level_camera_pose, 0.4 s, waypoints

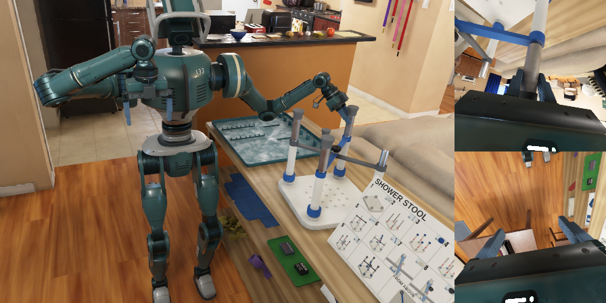R -217 431 982, 0 100 0, 93 0 36, 110. L 547 589 1400, 60 70 -39, 55 -1 84, 31. Base. Camera 909, 2 48 88, 100 -4 0
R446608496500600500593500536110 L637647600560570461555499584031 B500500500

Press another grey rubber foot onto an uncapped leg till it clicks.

L637647600560570462555499584000
